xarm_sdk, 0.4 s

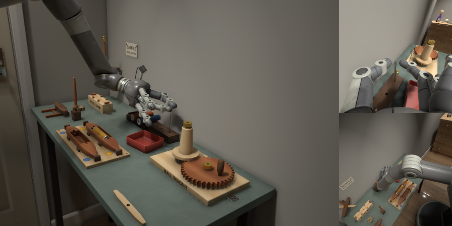R 678 -305 132, 6 -96 -26, -100 -6 0, 20, tips 0 -23 176, 30 124 157, 0 20 178, -30 122 160. Camera -192 -753 454, 84 43 -34, 46 -89 3
arm.set_servo_cartesian([678.0, -304.9, 132.0, -179.9, -74.8, -86.4])
arm.set_gripper_position(110)
arm.move_thumb(0.0, -22.7, 175.5)
arm.move_index(30.3, 124.5, 156.8)
arm.move_middle(0.0, 20.4, 178.3)
arm.move_ring(-30.3, 121.8, 159.6)

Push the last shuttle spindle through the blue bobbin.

arm.set_servo_cartesian([678.3, -306.4, 131.9, -179.9, -74.7, -86.4])
arm.set_gripper_position(56)
arm.move_thumb(0.0, -18.7, 176.5)
arm.move_index(30.3, 124.9, 156.3)
arm.move_middle(0.0, 14.4, 178.3)
arm.move_ring(-30.3, 124.8, 156.6)
